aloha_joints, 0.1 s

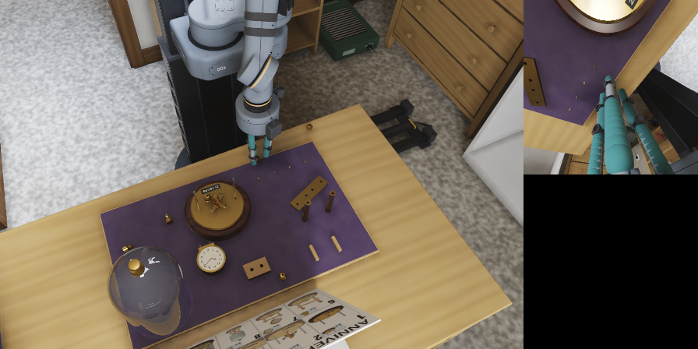R joints -73 104 31 115 -11 40 -24, 394 -24 45, -1 -1 -100, -29 -96 1, 31. Torso joints 730. Base. Camera 1005 -293 975, -49 23 -84, 41 91 0
[-1.282, 1.818, 0.546, 2.005, -0.193, 0.690, -0.412, 0.25, 0.730, 0.000, 0.000, 0.000]

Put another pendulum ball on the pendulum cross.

[-1.296, 1.832, 0.580, 2.018, -0.169, 0.623, -0.399, 0.25, 0.730, 0.000, 0.000, 0.000]
